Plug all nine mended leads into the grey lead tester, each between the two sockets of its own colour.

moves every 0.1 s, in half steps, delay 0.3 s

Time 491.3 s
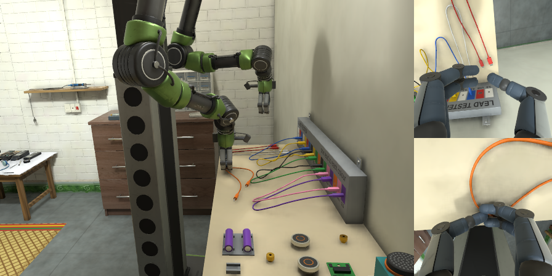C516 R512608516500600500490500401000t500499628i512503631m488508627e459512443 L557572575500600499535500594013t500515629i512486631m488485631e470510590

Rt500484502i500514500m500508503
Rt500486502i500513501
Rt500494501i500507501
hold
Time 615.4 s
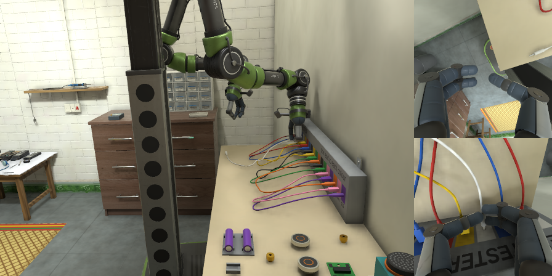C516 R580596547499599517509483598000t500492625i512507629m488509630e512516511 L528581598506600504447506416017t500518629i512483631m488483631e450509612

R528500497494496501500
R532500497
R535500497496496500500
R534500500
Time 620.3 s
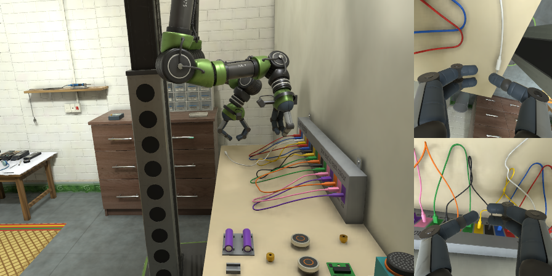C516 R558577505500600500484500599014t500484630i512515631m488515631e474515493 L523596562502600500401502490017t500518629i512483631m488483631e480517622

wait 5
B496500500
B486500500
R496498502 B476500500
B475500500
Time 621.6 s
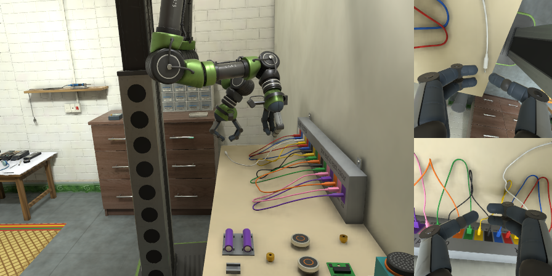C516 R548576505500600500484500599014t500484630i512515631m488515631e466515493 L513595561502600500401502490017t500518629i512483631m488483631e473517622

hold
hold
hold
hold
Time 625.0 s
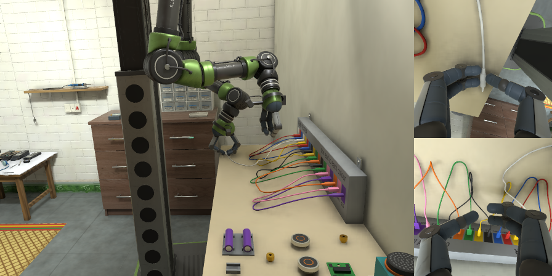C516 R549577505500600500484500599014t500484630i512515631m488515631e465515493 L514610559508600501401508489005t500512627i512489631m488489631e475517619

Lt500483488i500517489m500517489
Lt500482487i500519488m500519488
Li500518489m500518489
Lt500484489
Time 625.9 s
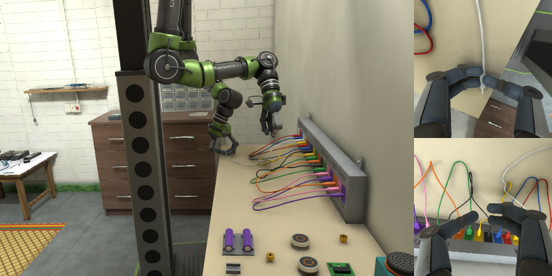C516 R549577505500600500484500599014t500484630i512515631m488515631e465515493 L514611559521598502403521489000t500508624i512492629m488491630e473517623

L498470501499500507500
L501462502497502508500
L506456503500510504500
L514452504501522497500
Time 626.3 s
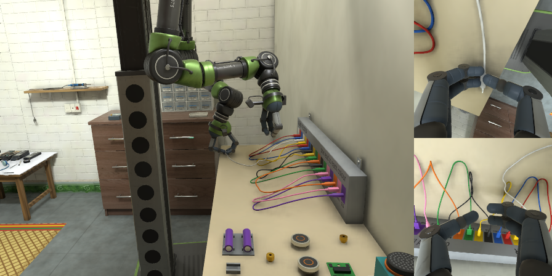C516 R549577505500600500484500599014t500484630i512515631m488515631e465516493 L514609559520598502403520489000t500508625i512493629m488491631e473517624

L525442509501536488500
L539430513498548483500
L558416519496560480500
L573410523495570478500
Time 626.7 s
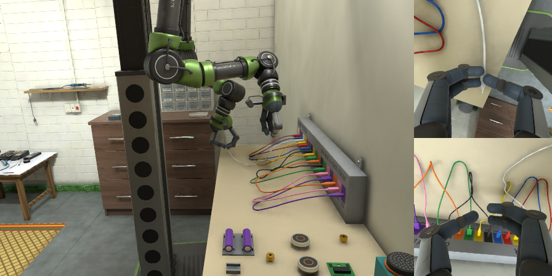C516 R549577505500600500484500599014t500484630i512515631m488515631e465515493 L515603559517598501402517493000t500508625i512493629m488491631e472517624

L586418527495578478500
L596432528494584480500
L606456530496590484500
L613476531496592488500
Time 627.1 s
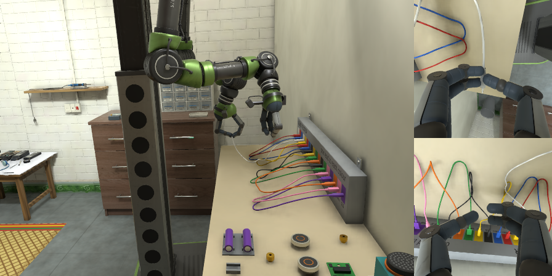C516 R549577505500600500484500599014t500484630i512515631m488515631e465515493 L523591562526596492406527522000t500508625i512493629m488491631e469516626

L620490530502594495500
L623498528504594500500
L624508525509594504500
L622518521513592507500
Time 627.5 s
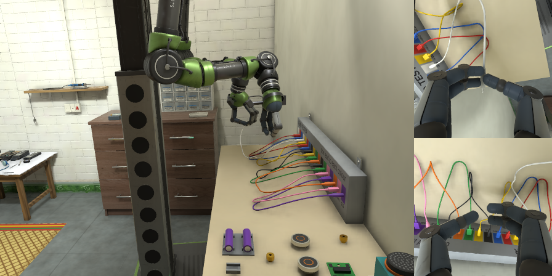C516 R549577505500600500484500599014t500484630i512515631m488515631e465515493 L539582566527593476429537560000t500508625i512493629m488491631e469517622

L611536518517584507500
L598550514516574505500
L578554511515562503500
L562550506514552501500
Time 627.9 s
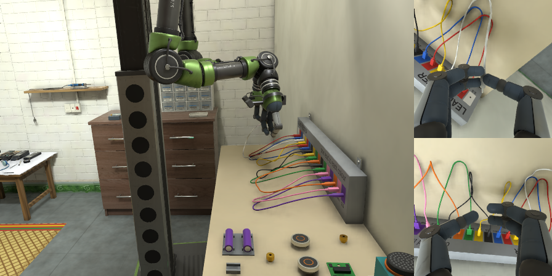C516 R549577505500600500484500599014t500484630i512515631m488515631e465515493 L560583570509594468472533590000t500508625i512493629m488491631e485518609

L545540503512540501500
L532530501509528500500
L522520499504518500500
L518514500
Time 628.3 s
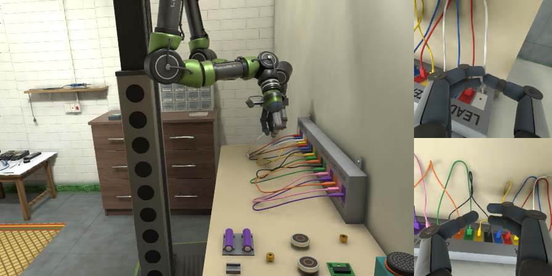C516 R549577505500600500484500599014t500484630i512515631m488515631e465515493 L571591572497597474500526597000t500508625i512493629m488491631e495517605

L512508498
L509506500
hold
L503502501
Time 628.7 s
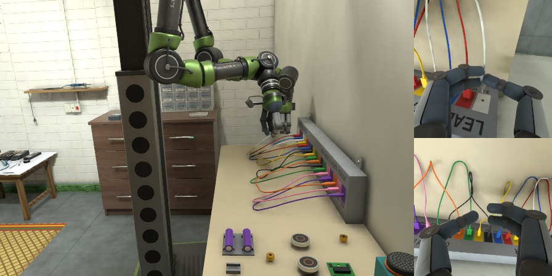C516 R549577505500600500484500599014t500484630i512515631m488515631e465515493 L576595572494597478512522597000t500508625i512493629m488491631e501516602

hold
hold
hold
L504498500497498504500
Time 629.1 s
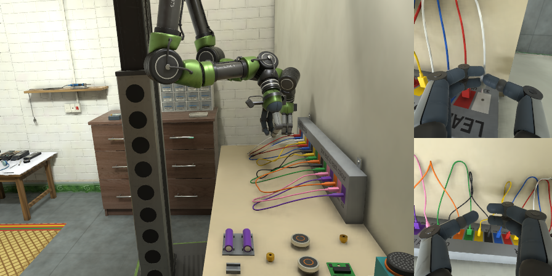C516 R549577505500600500484500599014t500484630i512515631m488515631e465515493 L577596572494597478513522597000t500508625i512493629m488491631e502515602

L513498500494498506500
L521498500493498508500
L522498499
L519500501496500505500
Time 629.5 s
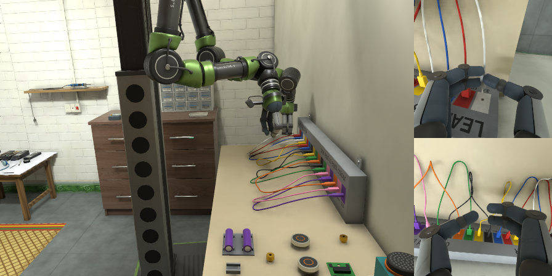C516 R549577505500600500484500599014t500484630i512515631m488515631e465515493 L578596572493597478512523597000t500508625i512493629m488491631e503515601

L518498500
L515500499
L512498498
L509498500
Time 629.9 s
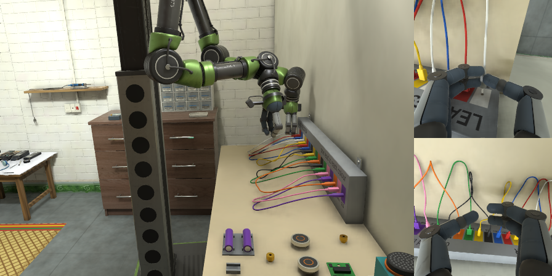C516 R549577505500600500484500599014t500484630i512515631m488515631e465515493 L581596572490596475511526596000t500508625i512493629m488491631e507514600

L504500500
hold
hold
hold
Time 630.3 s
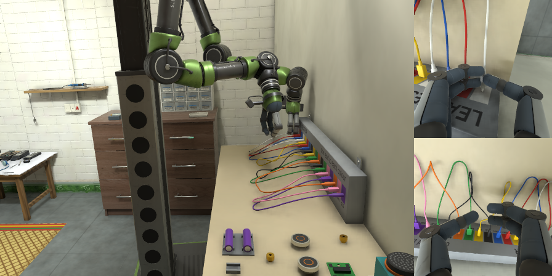C516 R549577505500600500484500599014t500484630i512515631m488515631e465515493 L583596571490596474511527596000t500508625i512493629m488491631e510513600

L504498500
L509498500
L513498500
L519498497
L523496497500502500500
L528496494
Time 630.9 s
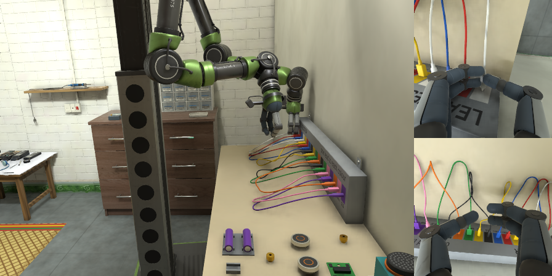C516 R549577505500600500484500599014t500484630i512515631m488515631e465515493 L584596571490596474511527596000t500508625i512493629m488491631e510513600

L530496493
L533496494502502499500
hold
L529496496
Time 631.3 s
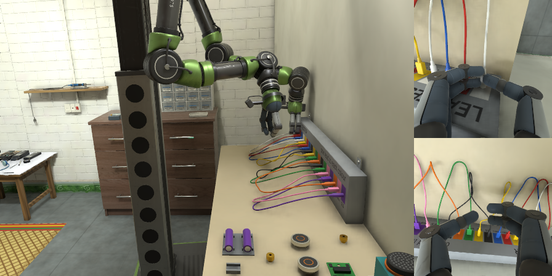C516 R549577505500600500484500599014t500484630i512515631m488515631e465515493 L585596571489596474512527596000t500508625i512493629m488491631e513512599

L529496496
L529498498
L524498499500496504500
L520498496
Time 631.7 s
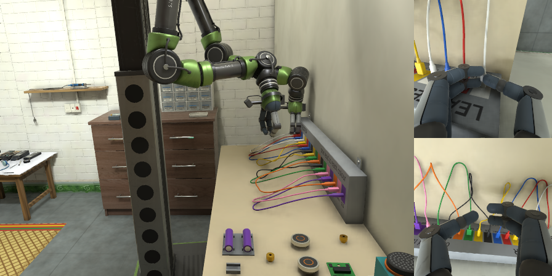C516 R548576505501600500484500599014t500484630i512515631m488515631e465515493 L586596571491596475514526595000t500508625i512493629m488491631e513512599

hold
L520498496
hold
hold
hold
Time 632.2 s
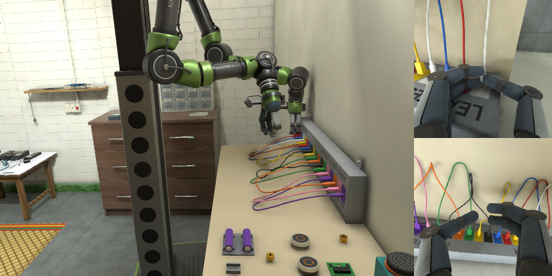C516 R548576505501600500484500599014t500484630i512515631m488515631e465515493 L586596571491596475514526595000t500508625i512493629m488491631e512512599

Lt500488493i500511493m500513492
Lt500498500i500500498m500502497
Lt500506504i500493501m500495500
Lt500508505i500492501m500494500
Lt500508505i500492502m500495500
Lt500506503i500496501m500495501
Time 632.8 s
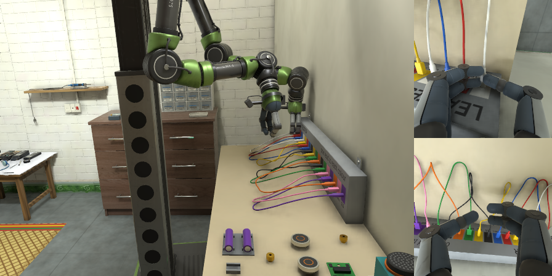C516 R548577505500600500484500599014t500484630i512515631m488515631e465515493 L586596571491596475514526595000t500509625i512492629m488490631e512513599

Lt500501500i500499500m500495501
L515494494t500499499i500501500
L506494494m500495502
L495492496m500495502
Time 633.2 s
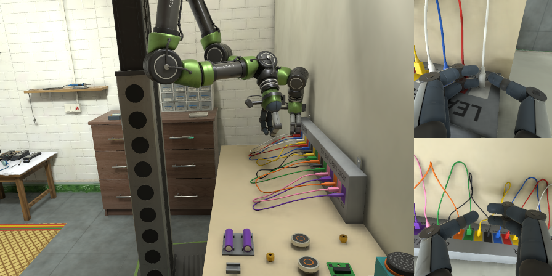C516 R549577505500600500484500599014t500484630i512515631m488515631e465515493 L586596572492596474515527595014t500517630i512485631m488487629e512513599

L492486497
L490480498m500496502
L487472500
L482466500
L474462502503504501500m500501500
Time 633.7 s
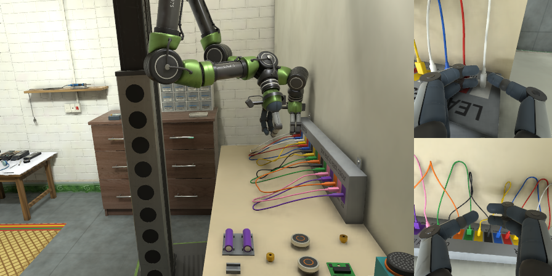C516 R549577505500600500484500599014t500484630i512515631m488515631e465515493 L585596571492596474514527595014t500516629i512486631m488484631e511513600

L465462503505508497500m500503499
L446456501510516493500
L426452501512522489500
L405446500516528487500
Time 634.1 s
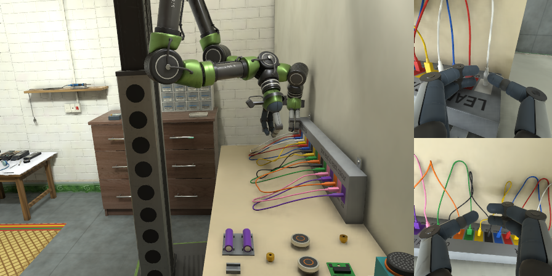C516 R549577505500600500484500599014t500484630i512515631m488515631e465515493 L583591571490596475513526596015t500516629i512486631m488482632e508514600

L390440502518532486500
L387440501517532484500
L394444501515530485500
L408452501513526486500
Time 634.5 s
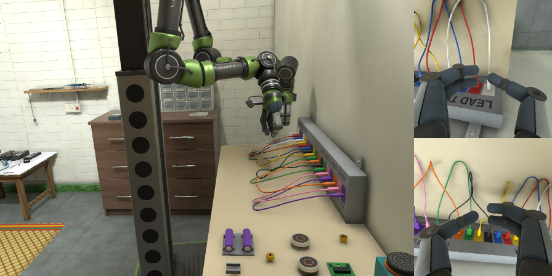C516 R549577505500600500484500599014t500484630i512515631m488515631e465515493 L574584571492598482524520595013t500516629i512486631m488485631e497517603

L424460502512522489500
L442470501509516491500
L458478502506510494500
L473486501503506496500
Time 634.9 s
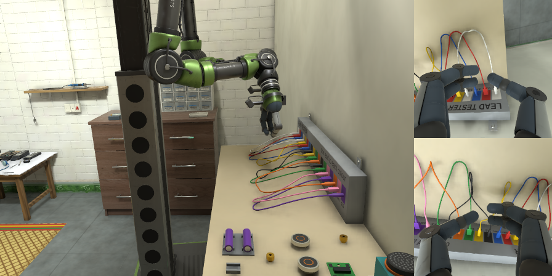C516 R549577505500600500484500599014t500484630i512515631m488515631e465515493 L557575571499600491540509591013t500516629i512486631m488485631e482518611

hold
hold
hold
hold
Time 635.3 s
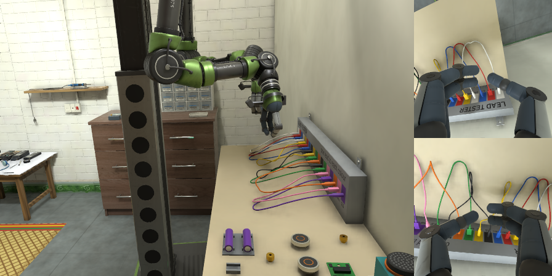C516 R549577505500600500484500599014t500484630i512515631m488515631e465515493 L550571571502600495547503588013t500516629i512486631m488485631e476518616

hold
hold
hold
hold
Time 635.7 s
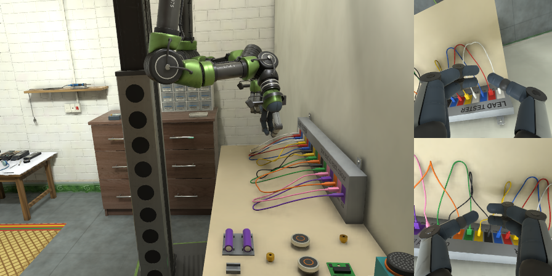C516 R549577505500600500484500599014t500484630i512515631m488515631e465515493 L549571571502600495547503588013t500516629i512486631m488485631e476518617

hold
hold
hold
hold
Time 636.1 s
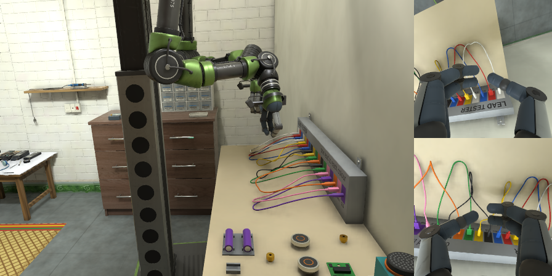C516 R549577505500600500484500599014t500484630i512515631m488515631e465515493 L549571571502600495547503588013t500516629i512486631m488485631e476518617

hold
hold
hold
hold
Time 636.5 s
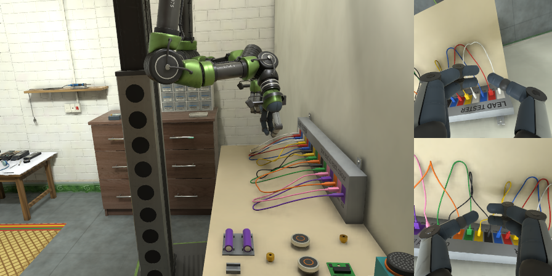C516 R549577505500600500484500599014t500484630i512515631m488515631e465515493 L549571571502600495547503588013t500516629i512486631m488485631e476518617

done
